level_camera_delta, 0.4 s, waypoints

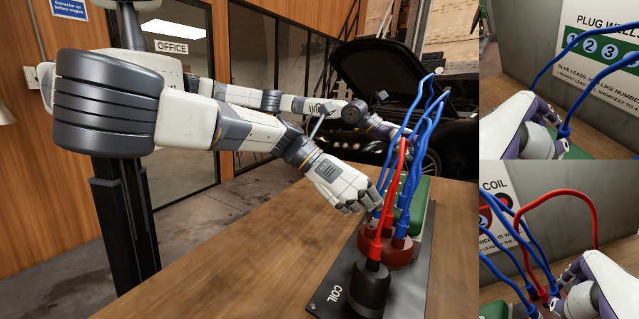R 254 223 397, 69 70 17, 24 1 -97, 2, tips 16 36 124, 16 60 125, 7 45 63, -10 43 56, -22 41 51. L 512 208 640, 11 70 -70, -99 0 -15, 2, tips 17 -35 123, 17 -58 125, 6 -45 63, -10 -43 56, -22 -42 51. Base. Camera 1202, -1 30 95, 100 3 0

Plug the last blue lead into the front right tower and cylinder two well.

R502508497500500500498t501512496i502487495m500500499r500500500l501499500 L504507499500500500498t505473488i503526487m500500500r500500500l501501501 B500500500
